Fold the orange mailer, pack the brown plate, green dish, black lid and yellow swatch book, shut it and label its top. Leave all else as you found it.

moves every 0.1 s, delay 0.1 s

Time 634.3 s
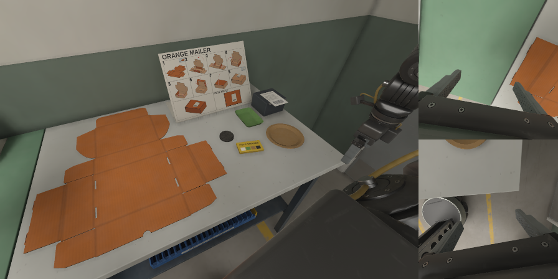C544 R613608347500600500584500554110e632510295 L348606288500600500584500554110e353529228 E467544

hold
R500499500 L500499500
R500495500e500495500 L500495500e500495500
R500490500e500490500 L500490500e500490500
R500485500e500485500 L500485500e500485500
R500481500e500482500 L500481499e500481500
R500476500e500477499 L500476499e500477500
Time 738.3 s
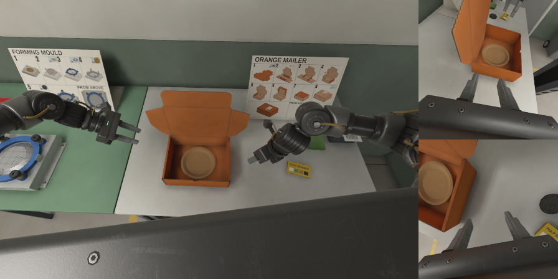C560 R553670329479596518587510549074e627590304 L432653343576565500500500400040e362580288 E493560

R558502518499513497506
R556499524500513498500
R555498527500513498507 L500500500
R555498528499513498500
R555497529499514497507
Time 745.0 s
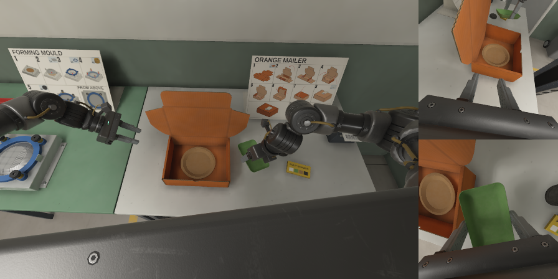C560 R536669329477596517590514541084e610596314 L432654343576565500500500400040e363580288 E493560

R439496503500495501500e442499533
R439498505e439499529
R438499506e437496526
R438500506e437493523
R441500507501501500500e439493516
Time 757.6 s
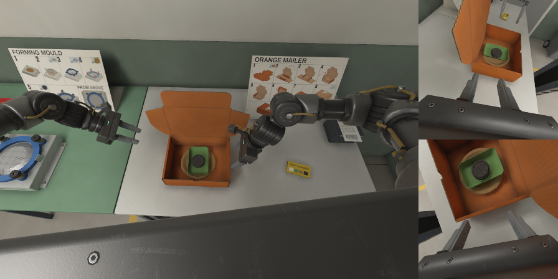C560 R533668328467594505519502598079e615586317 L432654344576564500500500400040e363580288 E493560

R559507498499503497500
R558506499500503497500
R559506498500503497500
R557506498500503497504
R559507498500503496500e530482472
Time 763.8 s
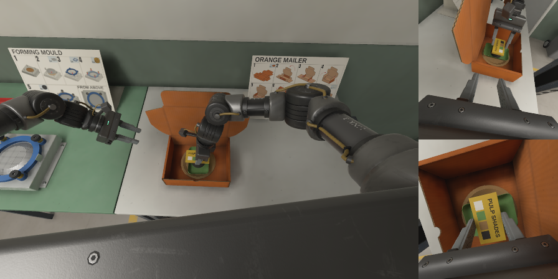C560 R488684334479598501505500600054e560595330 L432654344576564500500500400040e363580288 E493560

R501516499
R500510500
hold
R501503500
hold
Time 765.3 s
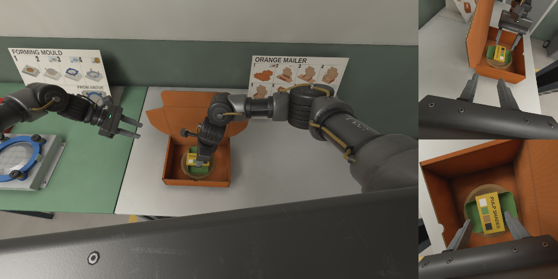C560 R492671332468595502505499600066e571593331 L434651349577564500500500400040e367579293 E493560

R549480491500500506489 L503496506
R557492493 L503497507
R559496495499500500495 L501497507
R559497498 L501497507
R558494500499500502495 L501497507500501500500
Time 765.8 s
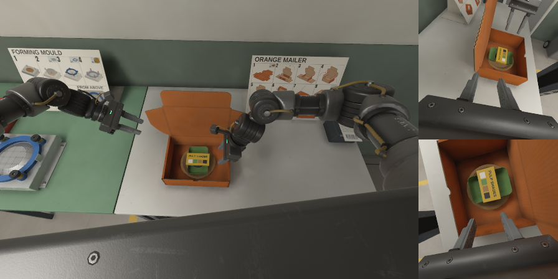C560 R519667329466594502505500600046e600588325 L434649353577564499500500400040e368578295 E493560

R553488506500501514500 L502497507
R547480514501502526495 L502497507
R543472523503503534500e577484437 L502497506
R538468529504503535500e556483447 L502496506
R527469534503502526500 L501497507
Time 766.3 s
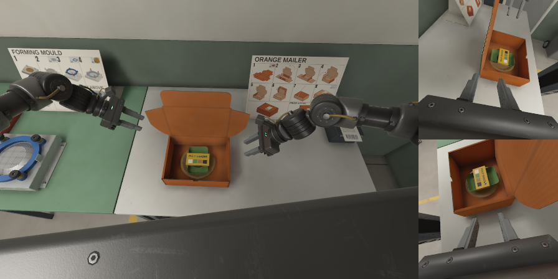C560 R538657336433574506509500600041e632582301 L435648356576565499499500400040e370576299 E493560

R514474539502501515500 L500498508
R501478542500500506500 L500498508
R497483540500499502500 L500498508
R497488526
R499495510
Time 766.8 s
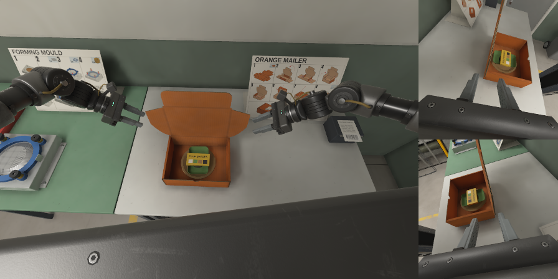C560 R542647353423564506508500600041e633578303 L436647359577564499499499400040e374575301 E493560

hold
hold
hold
hold
hold
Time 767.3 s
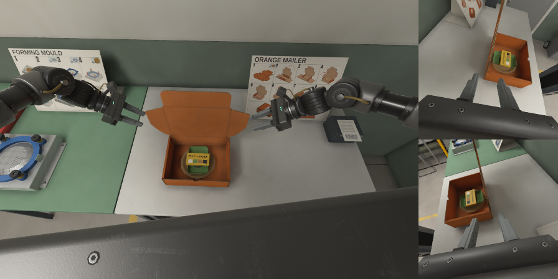C560 R541647354423564507508500600041e632578304 L436647359576564499499500400040e374575301 E493560

L499500501
hold
hold
hold
hold
R490503502499499500496 L510503500499501500497
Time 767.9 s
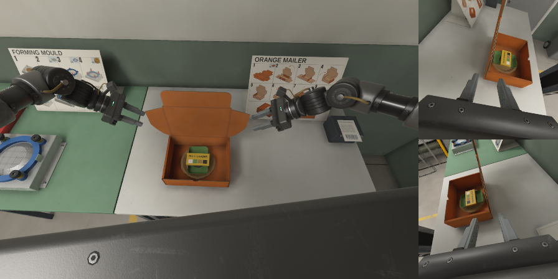C560 R541647354423564507508500600041e632578304 L435647359576564499499500400040e374575301 E493560

R480506504498498500500 L520506501499502500494
R474509504499498500494 L526509501
R476509504499499500494 L524509501499500500494
R477508502500500500494 L522508500
R479506501500500500494 L521506499500500500494
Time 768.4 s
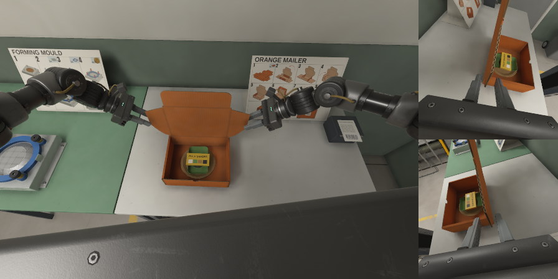C560 R532650355423564504506502600029e625583310 L445650359576564497497498400028e379579304 E493560

R485504499500500500494 L515504499
R492502500500500500494 L508502499500500500494
R497501500500500500494 L503501500
R498501500500501500494 L502501499500500500494
R499501499500504499494 L502501498500496500500
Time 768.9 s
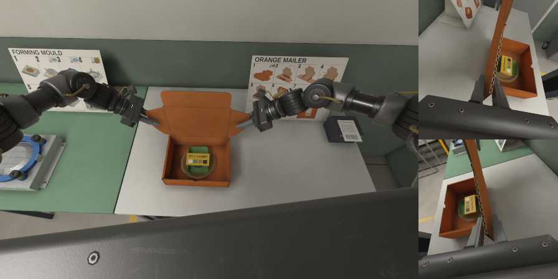C560 R527652356423564504506502600013e622585312 L450652359576564497497498400010e381581305 E493560

R499500497500508499495e507501493 L501500497500492500497
R499500495501513500500 L500500495501486500500
R499500493502518500497 L500500494502482500497
R499499493502520500500 L500499493502480500500
R498499493502521500500 L501499493502480499500
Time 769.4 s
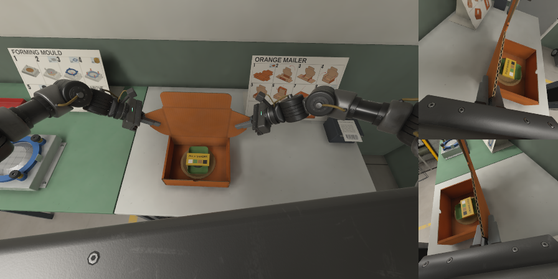C560 R526652354426564519525500597003e627587305 L451652358575565512516500401003e372587294 E493560

R498500494502521501500 L501500493502479499504
R498501494502521501497 L502501494502479499500
R497500494502520501500 L502500494502479499500e489512475
R497499494502520501500e497516490 L502500494502480499500
R496500494502520501504 L503500494502480499500
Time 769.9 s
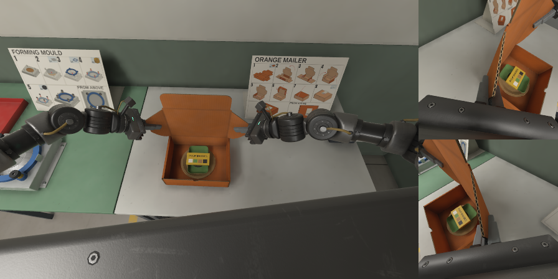C560 R525652351437563545557497582002e628594298 L451652354567563539549502413003e365593280 E493560

R496501495502520501500 L503501494502480499500
R495501495502520501500 L503501494502480499500
R495500496502520501500 L504501495502480498500
R495500496502520502500 L504501495502480498500
R494500496503520502500 L505501495502480498500
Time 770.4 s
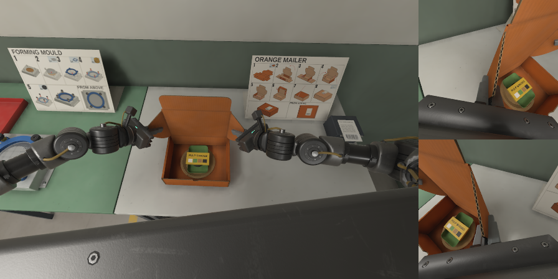C560 R523652349455561566581496559002e621609292 L453652352551561561575504434003e366602272 E493560

R494500496503520502500 L505501496502480498500
R494500497503520502500e437561457 L505502496502481498500
R494501496503520503500e425557454 L505502496503481498500
R494502495504520503500e422547453 L506502495505482497500
R495502494505520503500e423536453 L506502495506481497500e538540482
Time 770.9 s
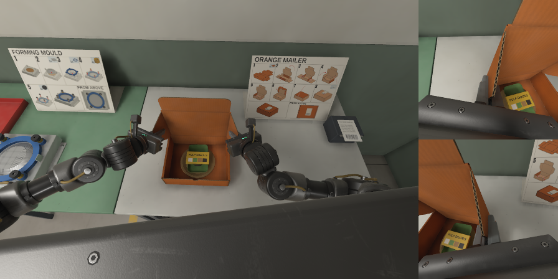C560 R521653347478557579596497529003e591635273 L455652350528558577593503464003e375616265 E493560

R495502494506520503500e431525456 L506502495506481496500
R495502495506520503500e438515460 L506502495506481496500
R496502496506520503500e444508464 L506503495506481496500
R496503494508518503500e456504466 L506504494508483496500
R497506491510515503500e468502466 L504506491510485496500e548525475
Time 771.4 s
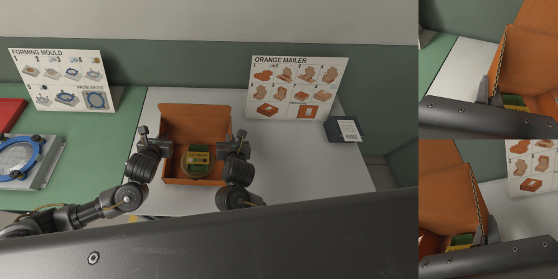C560 R518654344504550587600500495003e561643254 L457654347505550586600500494003e400634257 E493560

R498511486513509502500e487501461 L501511486513490497500e529518465
R499515481515503502500e502499457 L499516481515495497500
R500522479513499500500e509498457 L499522478513500499500
R500527480508497500500e509497467 L498527479509503500500
R501531483504496499500 L498531484505504501500
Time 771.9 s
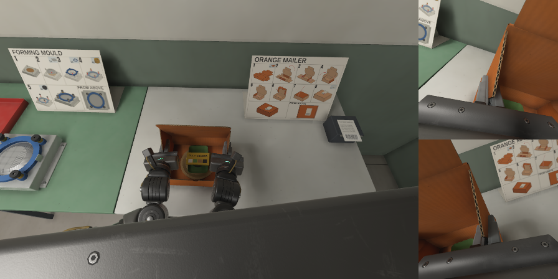C560 R517661336510527596599505488003e560642237 L458661339499527596600495503003e405638244 E493560

R501532486501496499500 L498533487501504501500
R501524492 L498525493499503501500
hold
R500505501497500500500
hold
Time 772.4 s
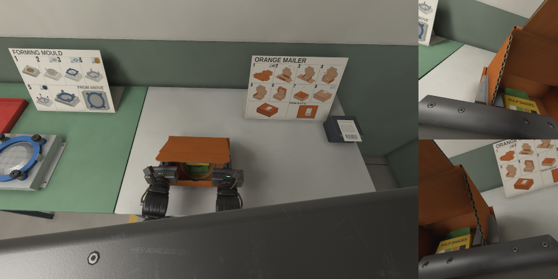C560 R517669332507523597600504492003e563642233 L457669335503524597600496498003e403638241 E493560

hold
L499503498498500500516
L499503492497500500523
L497503474494500501500
R501502501 L496503456490502501519
L493502449485506503500e470488474
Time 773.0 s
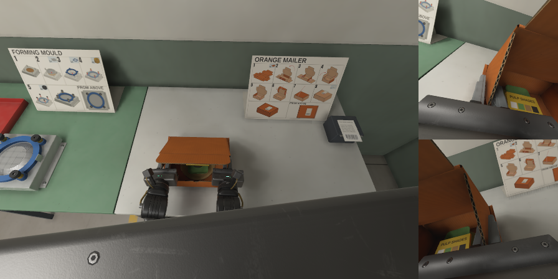C560 R517669332506524597600504493003e564642233 L456670325503530595600497498026e400637234 E493560

L487500456481512504494
L477493481485522504500
L469485506491532503493
L471479524497538502500
L481477529499541500495
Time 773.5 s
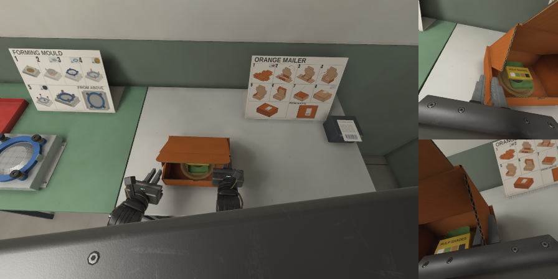C560 R518670332507524597600504492003e564642233 L446666319534548581592500461013e366614241 E493560

L491474531500541499500
L496473532499541499497
L501474533498541499500
L507479533495539498500e503469560
L519486532485535498500
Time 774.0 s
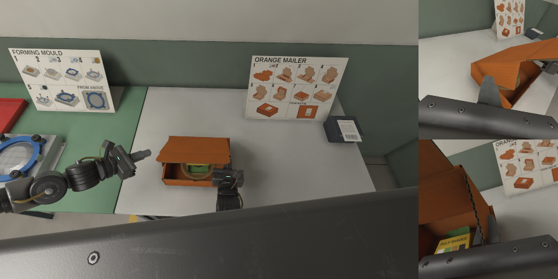C560 R517670332507524597600504492003e563642233 L444655332574548547554499416000e354590264 E493560

L532493531475531499500
L542496530469528500500
L545498528468526500500
L545499522471524501500e593480590
L543501516475521501500e602481575
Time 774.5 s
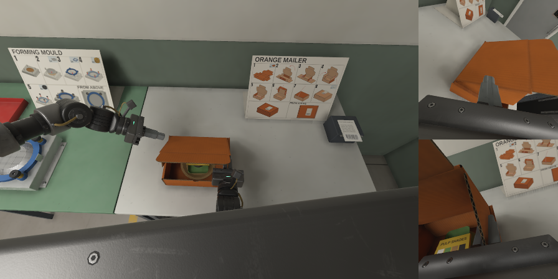C560 R518669332507524597600504492003e563642233 L461653345585551486509460409000e383583306 E493560

L541505506485513501500
L540509497493506501500
L532512490
L523512490501500500500
L513511491
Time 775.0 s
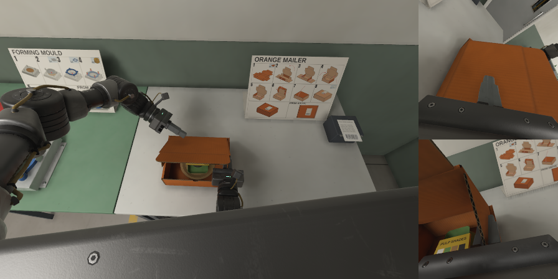C560 R517669332507524597600504492003e563642233 L479657345580547464496444417000e405585316 E493560

R500501501498500500517 L507510491502500500500
R500501498 L503506494
R500502493498500500523
R499501475495499500500
R500502456491498499500
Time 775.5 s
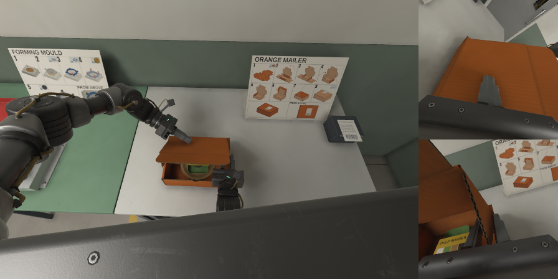C560 R518670330507526596600503492026e564641230 L481660341580548465496446416000e404587314 E493560

R506502447485493498500
R513499453482487497495e543489474
R523491474486478497500e575487498
R528483494494469497500e604480525
R523478506506466496505e607472541 L501501501
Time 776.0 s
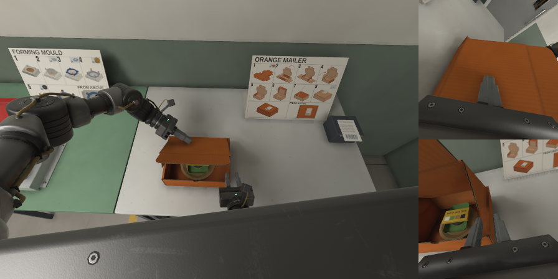C560 R523668311488547588599500513021e591635223 L482660342580548465495446416000e405587315 E493560

R512477506516465495510e592467546
R501476502523466495500e572466544
R495475500525466496514
R493474499525466496500
R494474498526466496505
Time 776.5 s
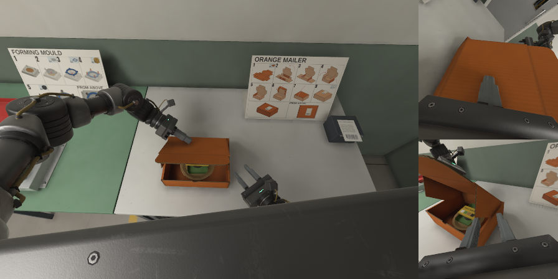C560 R526657312444525579577480561035e625620243 L481660341580548465496446416000e404587315 E493560

R495474497526466496500
R496474497525466496505
R496474496525466496500
R497476495525466496505
R497476495526465496500
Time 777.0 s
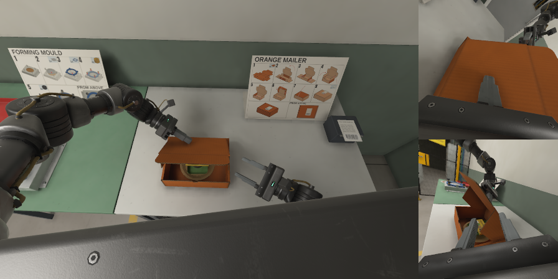C560 R524644310410505544534445577050e637605262 L481660341580548465496446416000e404587315 E493560

R499477495525466496500
R500484497518476497500
R501492499
hold
R500499500500499500500
